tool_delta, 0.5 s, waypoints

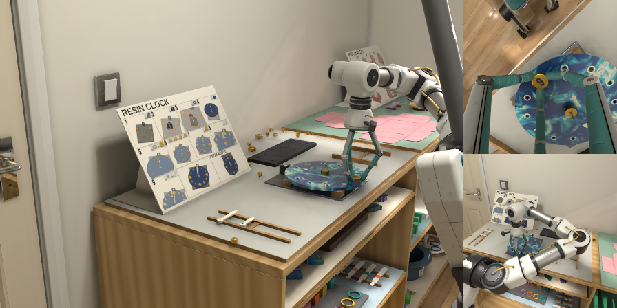R 358 531 1464, 1 100 0, -95 1 31, 24, tips 0 -18 198, 17 9 199, -16 10 199. Base. Camera 1418, 0 30 95, 100 0 0

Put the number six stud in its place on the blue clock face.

R497499501500500499485t500509498i486493495m512491495
